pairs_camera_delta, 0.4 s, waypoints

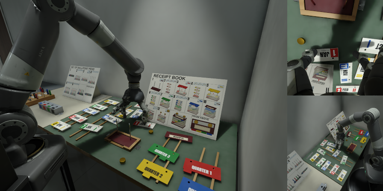R -54 125 805, -2 96 29, -87 -16 46, 109, tips 0 -67 176, 30 125 157, 0 65 178, -30 119 162. Base. Camera 449, -3 -94 -35

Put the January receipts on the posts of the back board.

position x=+52 y=-2 z=+4 rotation rx=+4.0 ry=-5.0 rz=-3.9 grip=+1 thumb thumb_x=+0 thumb_y=+0 thumb_z=+0 index index_x=+0 index_y=+0 index_z=+0 middle middle_x=+0 middle_y=-1 middle_z=+0 ring ring_x=+0 ring_y=+5 ring_z=-5 | base forward=+0 left=+0 turn_left=+0.0
